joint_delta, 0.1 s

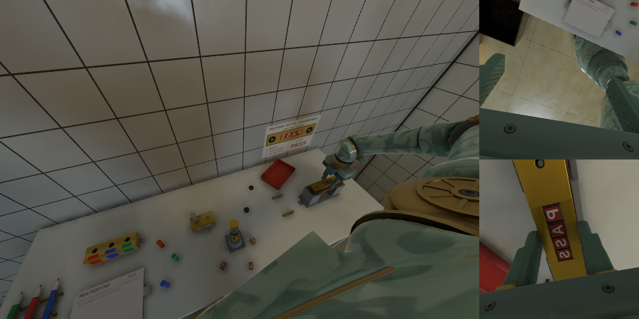R joints 61 89 -102 83 -97 54 -104, 268 -615 902, 1 0 -100, -99 17 -1, 39. L joints 128 -11 72 80 -13 158 28, 341 456 1450, 0 0 -100, 0 -100 0, 110. Torso joints 448. Base. Head -31 45. Camera 103 -43 1487, 60 -37 -71, -52 -85 0

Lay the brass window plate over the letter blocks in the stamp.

R494491497490508491497490
